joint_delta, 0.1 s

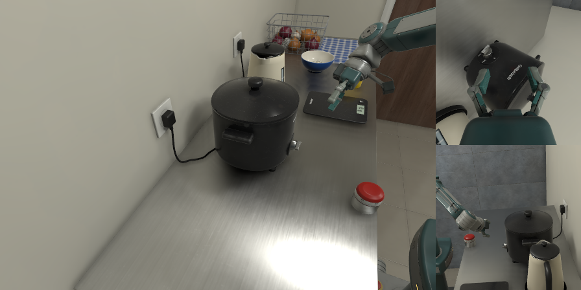R joints 43 14 104 48 83 -44, 427 -177 183, 34 68 -65, 9 66 74, 55. Camera 439 478 572, 35 -67 -66, -91 -41 -6

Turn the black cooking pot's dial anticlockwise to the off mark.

R531576521594512422500
